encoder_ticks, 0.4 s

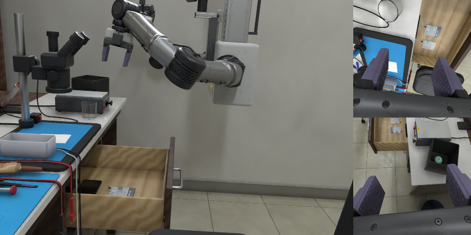R joints 83 31 -35 108 -76 85 -19, 462 -81 556, 13 82 -56, 97 2 25, 94. L joints 99 63 -66 105 -88 114 -51, 480 380 449, 19 6 -98, -98 5 -18, 66. Torso joints 109. Base. Camera 259 1511 565, -1 -96 -27, -100 -1 6
2989,2403,1654,3272,1180,3017,1830,94,3171,2762,1292,3245,1048,3341,1468,66,109,0,0,2048

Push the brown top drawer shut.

2989,2404,1654,3272,1180,3018,1829,94,3138,2938,1284,3386,1114,3330,1479,66,110,0,0,2048
